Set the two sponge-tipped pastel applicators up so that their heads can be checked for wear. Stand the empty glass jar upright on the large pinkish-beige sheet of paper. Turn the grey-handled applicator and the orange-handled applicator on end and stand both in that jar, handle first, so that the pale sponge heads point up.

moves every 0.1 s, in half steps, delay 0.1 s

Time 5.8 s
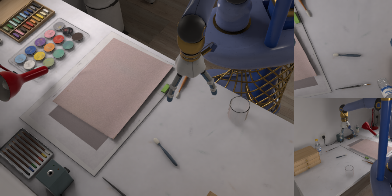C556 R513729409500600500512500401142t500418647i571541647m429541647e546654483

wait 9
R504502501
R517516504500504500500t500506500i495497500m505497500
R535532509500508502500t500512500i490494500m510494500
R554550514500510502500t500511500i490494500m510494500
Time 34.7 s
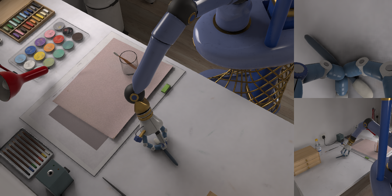C556 R487805390534581453453559566002t500494631i509503633m489504633e509700463

R500494500
R500484502
R499474506503496503500
R495466511509492506500
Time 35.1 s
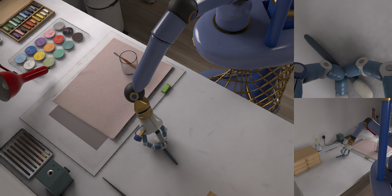C556 R487802391534582454452558566002t500494631i509503633m489504633e510698463

R494456517514490512500
R492452523515488514500
R492456523516486512500
R493464519516488512500
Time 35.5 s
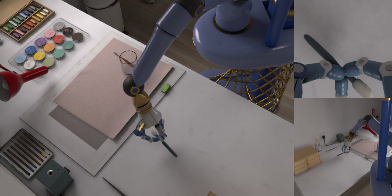C556 R485792395530589465441546566002t500494631i509503633m489504633e516690462

R495478511511492507500
hold
hold
hold
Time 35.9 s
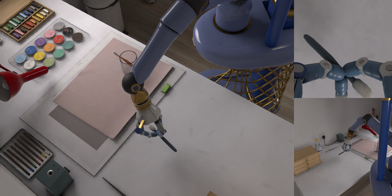C556 R484790397528591470438541566002t500494631i509503633m489504633e518689462

R489484526505496505500
R477470552511490513500
R468460568516486517500
R464456576518484519500
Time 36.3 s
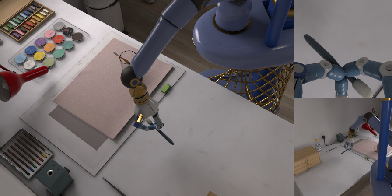C556 R480785407523595478430531565002t500494631i509503633m489504633e520683464

R461454581518482519500
R460452585519482521500
R460454585519484521500
R463456583517484523500
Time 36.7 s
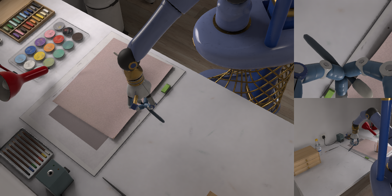C556 R471775425509599493419512558002t500494631i509503633m489504633e525674469

R462458585517482523500
R462460585517482523500
R460462587515484524500
R459466589515484524500e529468524
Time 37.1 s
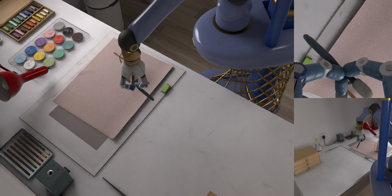C556 R462766444492600503412492547002t500494631i509503633m489504633e530665476

R461470589515482524500
R462474587513482524500
R458476593512484526500
R458478593512484528500
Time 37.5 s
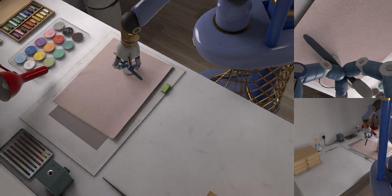C556 R452760464473596509410472534002t500494631i509503633m489504633e535659482

R461482591510484527500
R461486589508484525500
R467490574507486520500
R476492554506490516500
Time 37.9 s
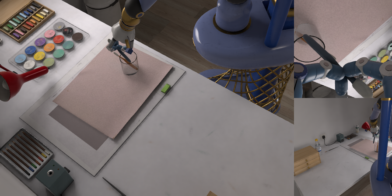C556 R444757482456589510414454521002t500494631i509503633m489504633e537654489

R489494528504496509500
R496498509
hold
hold
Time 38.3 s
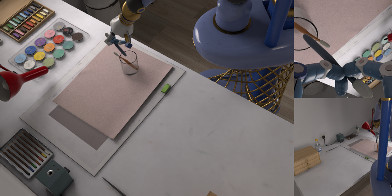C556 R442756486452587511415451519002t500494631i509503633m489504633e537654490

R502520500500500502500
R504542501
R508556500
R513562499
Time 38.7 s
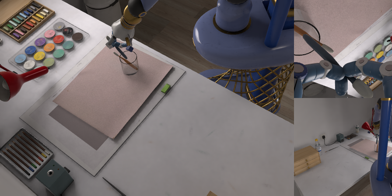C556 R443764486451587511416450519002t500494631i509503633m489504633e535656487

R513562497
R513558497
R511550499
R509540498
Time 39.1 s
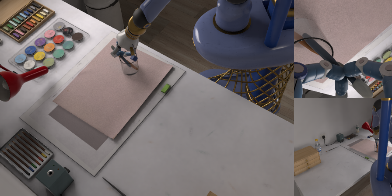C556 R445777485451587511416450519002t500494631i509503633m489504633e530662481

R507528498
R504518499
hold
hold
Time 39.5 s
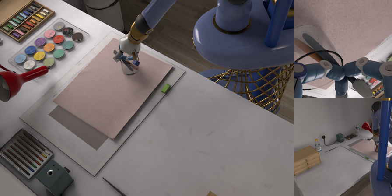C556 R446781485451587511416450519002t500494631i509503633m489504633e529664479

hold
Rt500501499i492497495m508498495
Rt500496500i498501497m503501497
Rt500490502i504504499m497504499
Rt500489502i506506500m495505500
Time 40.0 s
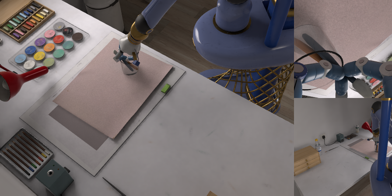C556 R446781485451587511416450519004t500492631i510503632m489504632e529664479

Ri506506501m494505501
Ri504503501m497503501
hold
hold
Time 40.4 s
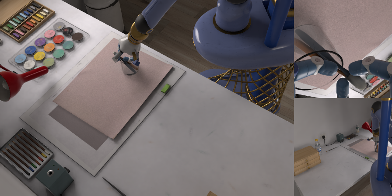C556 R446781485451587511416450519020t500482633i515509633m484509633e529664479

hold
hold
R506482500499500496500t500495500i504502500m495502500
R515462498498500491500t500489500i509505500m490505500
R519438497496500484500t500488500i510506500m490506500
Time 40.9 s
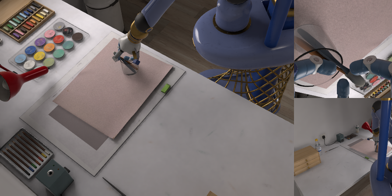C556 R448777485454588510414453519029t500477633i519511633m481511633e531661482

R517420496496500476500
R513410499493500469500t500497500
R508408500492500465500
R507422498493500469500
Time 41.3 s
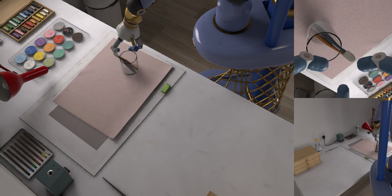C556 R452759484473596506406472521045t500469633i526515633m474515633e534653497

R505446497495500478500
R502472499497500487500
hold
hold
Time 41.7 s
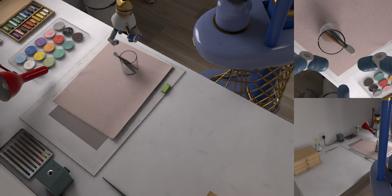C556 R453751484483598503404483521045t500470633i526515633m474516633e534653499

hold
hold
hold
hold
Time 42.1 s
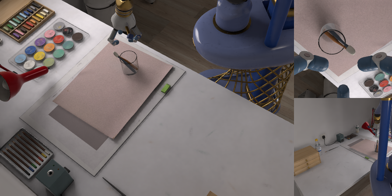C556 R453752483483598503404483522045t500470633i526515633m474516633e534653499

hold
hold
hold
hold
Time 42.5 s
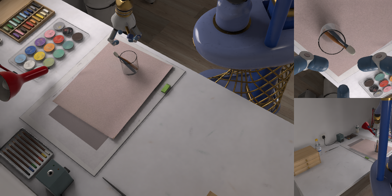C556 R453752483483598503404483522045t500470633i526515633m474516633e534653499

done
